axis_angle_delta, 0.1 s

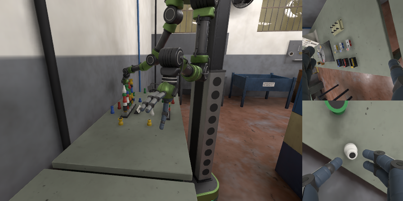R 444 -629 66, -7 13 -99, -45 88 14, 36, tips 0 -27 146, 12 26 147, -12 26 146. L 405 523 242, 52 49 -70, -52 -47 -72, 126, tips 0 75 145, 12 -74 147, -12 -74 147. Base. Camera 524 1011 462, -20 -93 -29, -98 21 0

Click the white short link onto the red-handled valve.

right position: -0.1 0.0 -2.6; rotation: -0.79 -0.60 -0.14 0.1; gripper: 2.8; thumb: 0.0 0.5 0.0; index: 0.0 -0.5 0.0; middle: 0.0 -0.4 0.0
left position: 0.0 0.0 0.0; rotation: -0.59 -0.79 0.16 0.1
base: 0.0 0.0 0.0
